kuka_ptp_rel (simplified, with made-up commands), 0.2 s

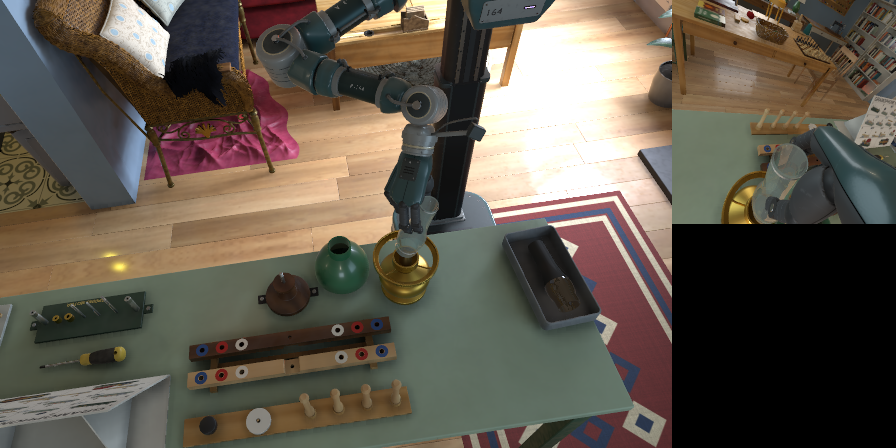R joints 47 68 -59 126 35 -83 94, 495 -261 283, 10 14 -99, 82 -57 0, 32, tips 15 21 124, 24 68 125, 6 68 125, -10 43 56, -22 42 51. Torso joints 820. Base. Camera 1057 -425 1067, -59 0 -81, 10 99 -8

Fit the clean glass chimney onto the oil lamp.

PTP_REL {A1 0.17, A2 0.12, A3 -0.78, A4 -0.26, A5 -0.32, A6 0.61, A7 0.29}
GRIP(16.8)
